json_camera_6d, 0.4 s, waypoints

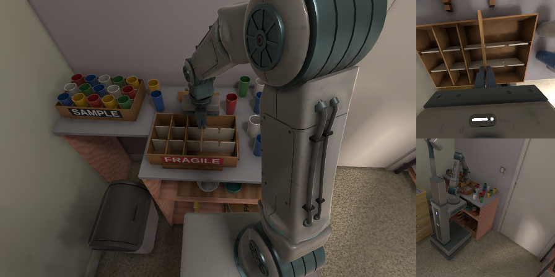R -21 -47 707, 0 57 82, 100 3 -2, 3. Base. Head 0 54. Camera 685, 0 -58 -81
{"arm": {"position": [-0.021, -0.047, 0.707], "rotation": [0.038, -0.818, 0.574, 0.999, 0.032, -0.020], "gripper": 0.003}, "base": [0.000, 0.000, 0.000], "head": [0.000, 0.950]}

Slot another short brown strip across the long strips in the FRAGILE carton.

{"arm": {"position": [-0.021, -0.032, 0.728], "rotation": [0.036, -0.818, 0.574, 0.999, 0.031, -0.019], "gripper": 0.000}, "base": [0.000, 0.000, 0.000], "head": [0.000, 0.950]}
